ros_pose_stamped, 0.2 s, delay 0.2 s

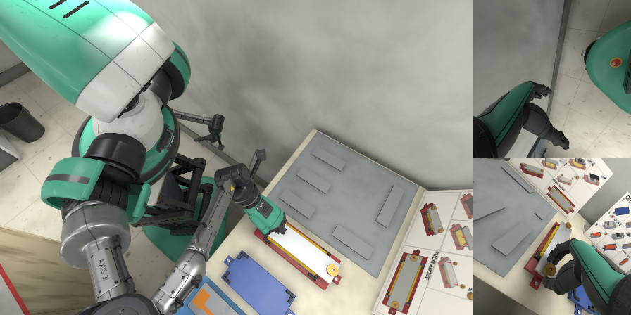R 427 -156 914, 0 -1 -100, 89 -46 0, 32, tips 14 23 125, 24 70 125, 6 70 125, -10 42 57, -21 40 52. L 96 308 605, -80 -2 -60, -51 -51 69, 96, tips 15 12 123, 21 -106 124, 4 -106 125, -13 -107 122, -28 -104 102. Base. Camera 385 -340 1574, -10 50 -86, 99 13 -4
right_pose: {position: {x: 0.4274, y: -0.1560, z: 0.9136}, orientation: {x: 0.854, y: 0.520, z: -0.003, w: 0.001}}
right_gripper: {position: 0.0324}
right_thumb: {thumb_x: 0.0142, thumb_y: 0.0226, thumb_z: 0.1245}
right_index: {index_x: 0.0240, index_y: 0.0698, index_z: 0.1250}
right_middle: {middle_x: 0.0056, middle_y: 0.0703, middle_z: 0.1252}
right_ring: {ring_x: -0.0102, ring_y: 0.0420, ring_z: 0.0570}
right_little: {little_x: -0.0215, little_y: 0.0403, little_z: 0.0520}
left_pose: {position: {x: 0.0962, y: 0.3080, z: 0.6047}, orientation: {x: 0.778, y: -0.441, z: -0.384, w: 0.229}}
left_gripper: {position: 0.0960}
left_thumb: {thumb_x: 0.0151, thumb_y: 0.0120, thumb_z: 0.1231}
left_index: {index_x: 0.0211, index_y: -0.1057, index_z: 0.1242}
left_middle: {middle_x: 0.0040, middle_y: -0.1062, middle_z: 0.1253}
left_ring: {ring_x: -0.0125, ring_y: -0.1069, ring_z: 0.1215}
left_little: {little_x: -0.0281, little_y: -0.1044, little_z: 0.1022}
base: {forward: 0.0000, left: 0.0000, turn_left: 0.000}

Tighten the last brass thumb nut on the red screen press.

right_pose: {position: {x: 0.4268, y: -0.1563, z: 0.9132}, orientation: {x: 0.578, y: 0.816, z: 0.000, w: -0.001}}
right_gripper: {position: 0.0361}
right_thumb: {thumb_x: 0.0145, thumb_y: 0.0201, thumb_z: 0.1245}
right_index: {index_x: 0.0239, index_y: 0.0715, index_z: 0.1250}
right_middle: {middle_x: 0.0066, middle_y: 0.0722, middle_z: 0.1252}
right_ring: {ring_x: -0.0102, ring_y: 0.0391, ring_z: 0.0638}
right_little: {little_x: -0.0214, little_y: 0.0395, little_z: 0.0570}
left_pose: {position: {x: 0.0963, y: 0.3080, z: 0.6048}, orientation: {x: 0.778, y: -0.441, z: -0.384, w: 0.228}}
base: {forward: 0.0001, left: 0.0000, turn_left: 0.000}
